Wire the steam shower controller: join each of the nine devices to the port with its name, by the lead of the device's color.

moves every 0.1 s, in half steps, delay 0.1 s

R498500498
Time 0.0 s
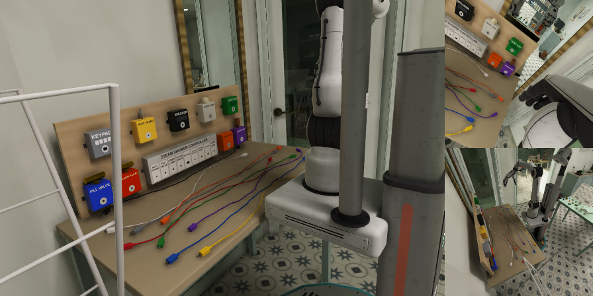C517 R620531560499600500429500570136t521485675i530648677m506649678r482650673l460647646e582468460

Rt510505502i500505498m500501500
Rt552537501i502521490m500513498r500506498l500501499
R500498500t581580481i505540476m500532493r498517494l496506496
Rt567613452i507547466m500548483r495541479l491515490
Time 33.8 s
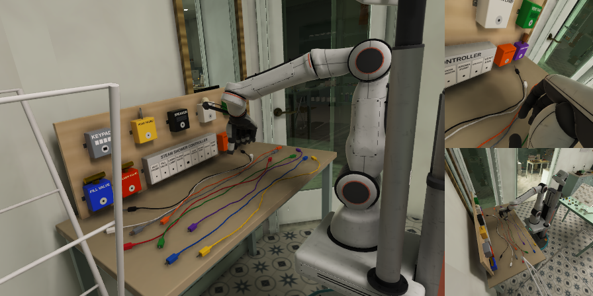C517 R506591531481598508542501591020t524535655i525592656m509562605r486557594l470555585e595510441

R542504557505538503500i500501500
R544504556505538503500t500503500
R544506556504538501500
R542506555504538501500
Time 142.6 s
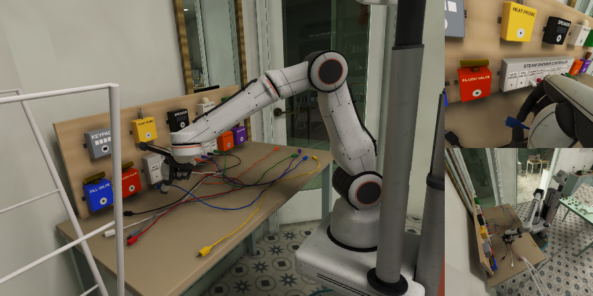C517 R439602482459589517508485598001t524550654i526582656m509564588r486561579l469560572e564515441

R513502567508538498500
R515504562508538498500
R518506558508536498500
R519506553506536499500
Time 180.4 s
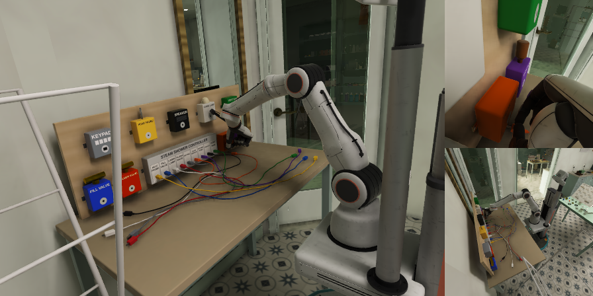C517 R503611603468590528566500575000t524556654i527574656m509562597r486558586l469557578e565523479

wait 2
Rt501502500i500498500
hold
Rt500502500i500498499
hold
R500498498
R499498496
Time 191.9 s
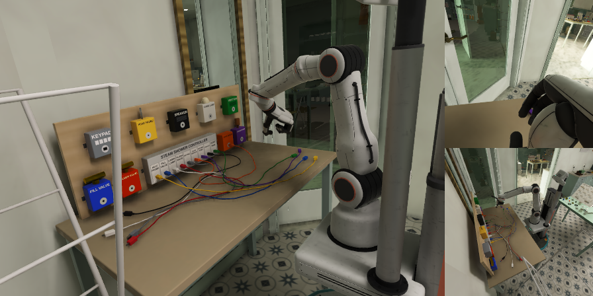C517 R564594587488590542597501525016t524540655i524594657m509561605r486557594l470556585e585512458

R595544505500532498500
R581560506498530498500
R562572506498524498500
R537568503500516498500
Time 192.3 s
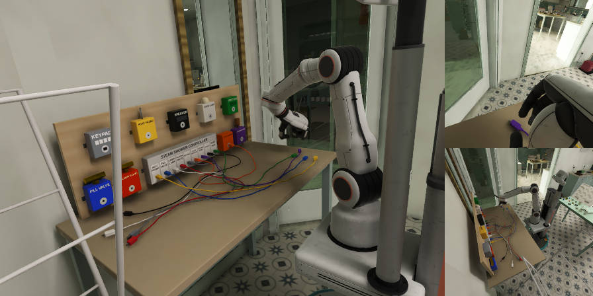C517 R582605588497590543600502504016t524540655i524594657m509561605r486557594l470556585e585513465

R516554499
R504528497
hold
hold
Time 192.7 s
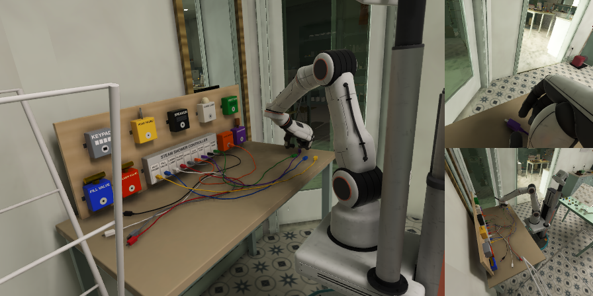C517 R586614588500590543600501499016t524540655i524594657m509561605r486557594l470556585e584514468

R506508499500500498500t500503500i500497500
R510518500t500502500i500497499
R510524500t501508497i501491496m500500497r500500497l500500498
R508522500t500503500i500497500m500501500r501500500l501500500
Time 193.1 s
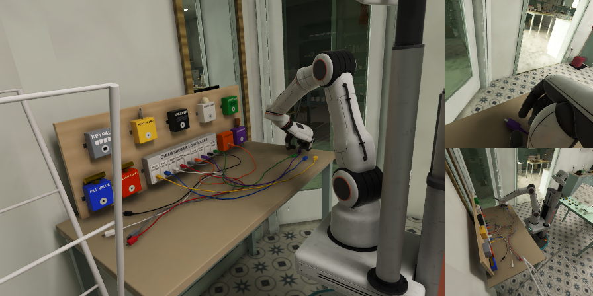C517 R587617589500590543600500499013t524542654i524591656m509561605r486557594l470556585e584515470

R506520499t501504499i501495499m500501499r500500499l501500499
R504518497t500497501i500501501m500500502r500500501l500500501
Rt501500500i500497499m500500501
Rt500498501i499502501m500500502r500500501l500500501
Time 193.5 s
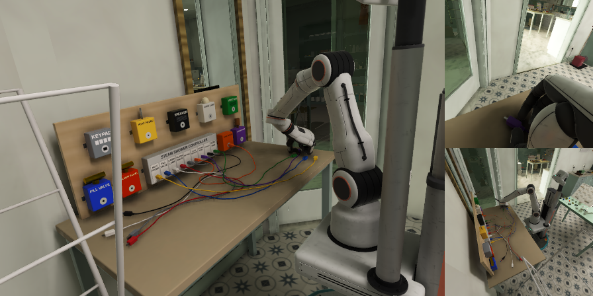C517 R588622589501590543600500499008t525545653i525588656m509561604r486557593l470556584e583515471

hold
R500500500
Rt499503501i500498501
Rt500505501i501496501
Ri501495500
Rt500503500i501495500
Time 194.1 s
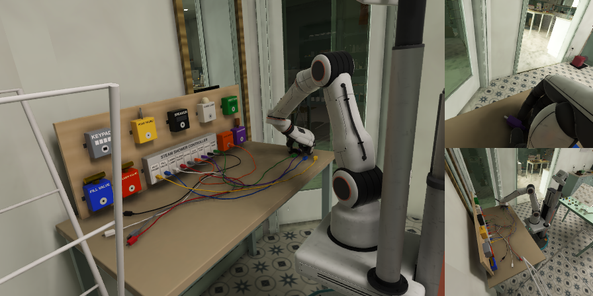C517 R588621589500590543600500499004t525548655i526586657m509562605r486557594l469556585e583515471

Rt500499500i500498500
Rt500502498i500496498m500500498r500500499l501500499
Rt500508496i501492495m500500495r500500496l501500496
Rt501512495i502488494
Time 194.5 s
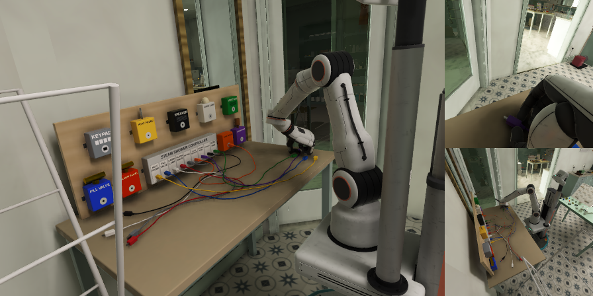C517 R588621589500590543600500499002t525549654i526583656m509562604r486557593l470556584e583515471

Rt500507497i501493497m500500495r500500496l501501496
Rt501504499i501496499m500500496r500500496l501501496
Rm500500496r500500496
Rm500500496r500501496l500501497
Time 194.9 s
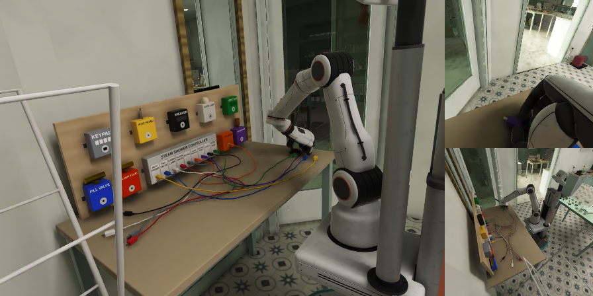C517 R588622589500590543600500499001t525550653i526582656m509562598r486557587l470557578e583515471

Rm500500496r500501496l500501497
Ri500495498m500500496r500501496l500501497
R500496498m500501496r499501496l500501497
R500482500m500501497r499501497
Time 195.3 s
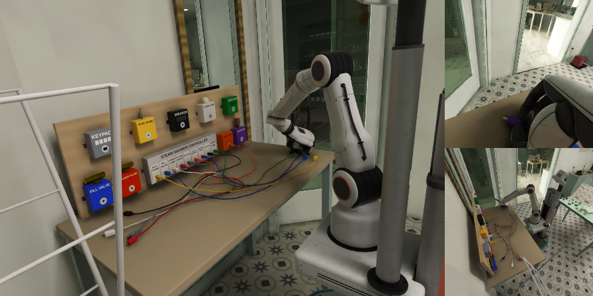C517 R588621589500590543600500499001t525550654i526582656m509562592r486558582l470558574e583515471

R498464500500498500500
R489446504500492500500m500501498r500502499l500501499
R477436509500486500500
R460438514500478500500
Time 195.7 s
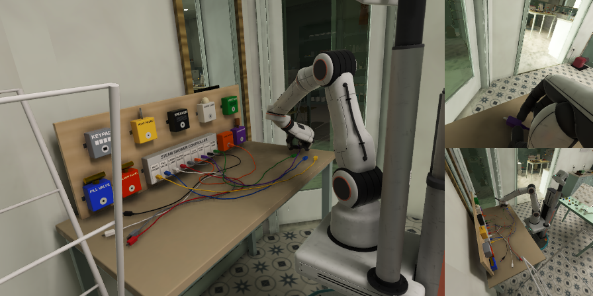C517 R586613589499590543600500503002t525550654i526583656m509563589r486560580l469559572e584514467

R449452520500470500500
R442466524500466500500
R438476525500464500500t500506498i501494497r499501499
R434486528500464502500t500505498
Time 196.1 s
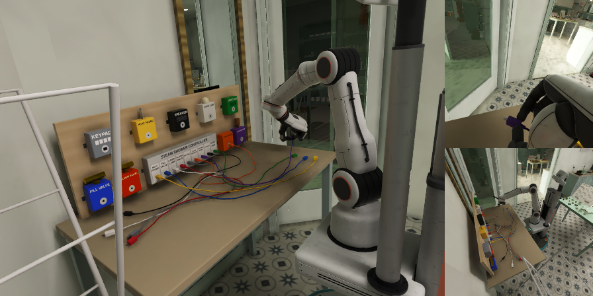C517 R575604594490591541597499525002t525550654i526583656m509564589r486560580l469560572e585513464

R434492528502464502500t501506498i501493497
R435498530502464502500t502508497i502492496
R437500531500464502500t502509496i502491495
R437506531500466502500t502510496i502490495
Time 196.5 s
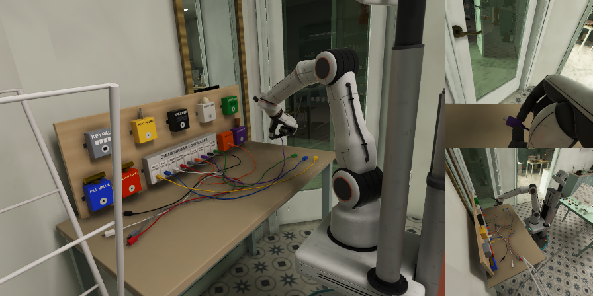C517 R560603600480591537587499550001t524550654i526582656m509564589r485561579l469560572e583514466

R437508533502466502500t502511495i502489494
R437512533503464504500
R438514537501464504500t502512495i502488494
R437516541500470502500
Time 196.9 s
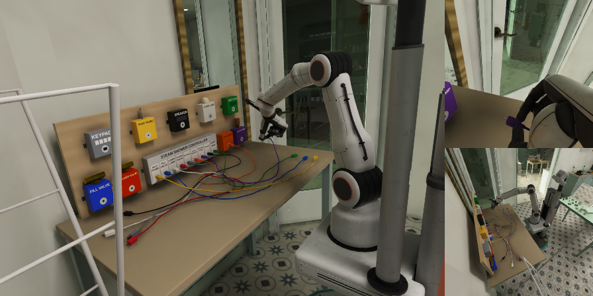C517 R545605608470591530571500571001t525550654i526582656m509564589r485561579l469560572e581516472

R436518546502476502500
R445518540502486502500
R463514528
R480506514
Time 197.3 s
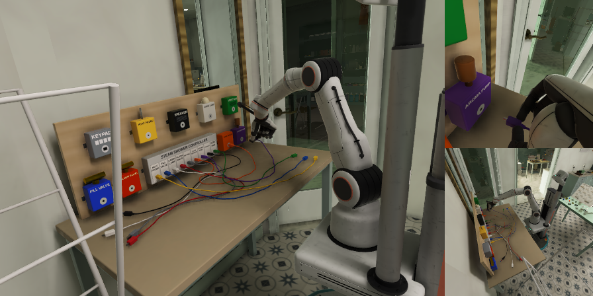C517 R533609617467591525560500580001t525550654i526582656m509564589r485561579l469560572e576521481

Rt502511496i502489495
Rt502506498i501493497r500501499
R502498500500500502500t501505499i500495498
Rr500501500
